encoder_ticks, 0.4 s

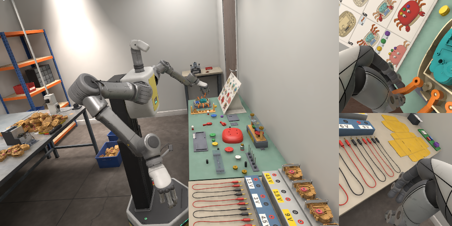R joints 67 133 -126 122 23 -34 116, 251 -737 170, 0 0 -100, 43 -90 0, 22, tips 15 31 134, 26 70 136, 7 70 135, -11 43 71. L joints 12 91 -59 67 3 19 66, 497 785 75, 14 29 -95, -95 30 -5, 6, tips 16 -37 134, 26 -59 135, 7 -59 135, -12 -46 60. Torso joints 764. Base. Camera 394 -1376 807, -13 91 -38, 99 8 -15
2812,3556,613,3432,2310,1663,3365,22,15,31,134,26,70,136,7,70,135,-11,43,71,2181,3085,1375,2810,2080,2263,2802,6,16,-37,134,26,-59,135,7,-59,135,-12,-46,60,764,0,0,2048

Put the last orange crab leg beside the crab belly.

2812,3557,613,3433,2309,1662,3366,23,15,32,134,26,70,136,7,70,135,-11,44,71,2176,3071,1382,2800,2082,2259,2789,0,18,-53,128,24,-50,132,7,-52,131,-12,-46,60,764,0,0,2048
